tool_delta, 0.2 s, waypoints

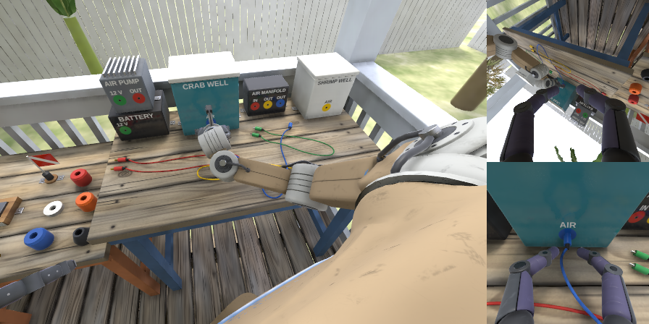R -109 491 603, -16 50 85, 98 0 18, 28, tips 0 -22 146, 0 22 147. L -258 323 84, 37 63 68, -81 57 -8, 27, tips 0 22 146, 0 -21 146. Base. Head -42 48. Camera 1378, 0 74 67, 100 0 0

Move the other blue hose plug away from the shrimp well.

R499523479494500503499t500500500i500500500 L500500499500500500501t500500500i500500500 B500500500
